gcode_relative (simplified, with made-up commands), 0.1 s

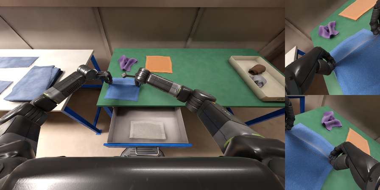R 553 44 861, 0 14 -99, 100 2 0, 0, tips 17 43 122, 23 58 125, 4 57 125, -12 52 122, -27 54 110. L 571 251 859, -3 -14 -99, -98 19 0, 0, tips 16 -45 122, 18 -58 125, 4 -57 124, -12 -52 122, -28 -54 109. Base. Head 0 54. Camera 73 2 1414, 57 0 -82, 0 -100 0

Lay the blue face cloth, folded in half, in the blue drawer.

T1 G91 G1 X0.1 Y0.1 Z5.5
T1 M100 (thumb) 0.1 1.0 -0.7
T2 G91 G1 X-0.2 Y0.1 Z5.4 A0.0 B0.3 C0.0 S0.0
